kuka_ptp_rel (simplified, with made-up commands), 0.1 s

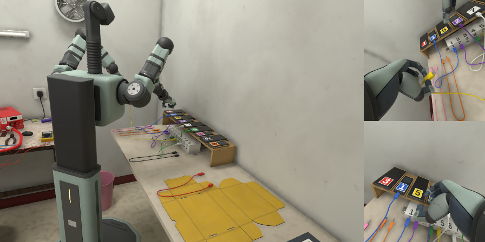R joints 141 10 24 125 44 21 71, 525 -198 201, 40 29 -87, 57 -82 -1, 14, tips 14 21 91, 14 59 92, 6 36 62, -8 33 55. L joints 145 5 34 124 16 11 -1, 449 18 201, -5 -12 -99, -94 34 1, 2, tips 17 -28 90, 19 -48 92, 5 -38 53, -9 -36 47. Torso joints 751. Base. Camera -886 -720 647, 90 27 -33, 31 -95 8

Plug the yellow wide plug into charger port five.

R: PTP_REL {A1 0.09, A2 0.08, A3 -0.02, A4 0.13, A5 -0.01, A6 0.06, A7 0.01}
R: GRIP(14.0)
L: PTP_REL {A1 0.08, A2 -0.11, A3 0.10, A4 0.05, A5 0.08, A6 0.02, A7 0.16}
L: GRIP(0.0)
SET_base({forward -1.2, left -1.3, turn_left -0.21})
